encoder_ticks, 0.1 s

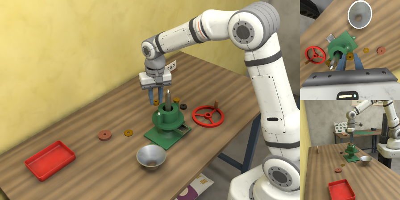R joints 71 21 101 0 58 -148, 222 -482 1022, 0 1 -100, 97 -24 0, 24. Torso joints 481. Base. Camera 644 321 1709, -35 -72 -60, -88 46 -3
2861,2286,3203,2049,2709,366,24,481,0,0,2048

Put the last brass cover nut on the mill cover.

2861,2277,3238,2050,2683,181,0,481,0,0,2048
